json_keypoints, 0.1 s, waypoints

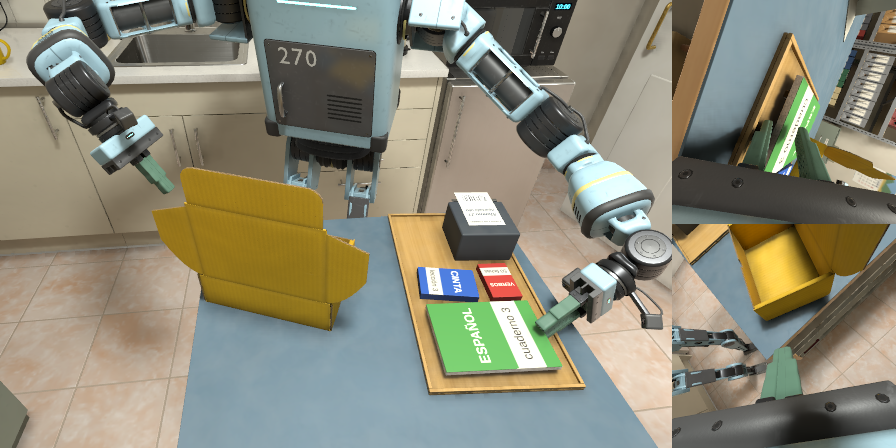R 480 -186 156, 0 55 -83, 98 -14 -10, 0. L 513 532 33, 56 -67 -49, 32 -37 87, 29. Base. Camera 1023 279 612, -74 -18 -64, -26 97 3
{"right": {"points": [480.4, -253.0, 255.6, 470.0, -185.0, 156.7, 489.7, -187.9, 154.7]}, "left": {"points": [446.2, 612.0, 91.3, 521.0, 522.5, 54.1, 505.4, 540.8, 11.1]}, "base": [0.0, 0.0, 0.000]}

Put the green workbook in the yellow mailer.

{"right": {"points": [481.6, -253.0, 255.6, 471.0, -185.0, 156.8, 490.7, -187.8, 154.8]}, "left": {"points": [447.9, 607.2, 87.1, 522.9, 517.2, 51.0, 507.3, 535.7, 7.2]}, "base": [0.0, -0.1, -0.001]}
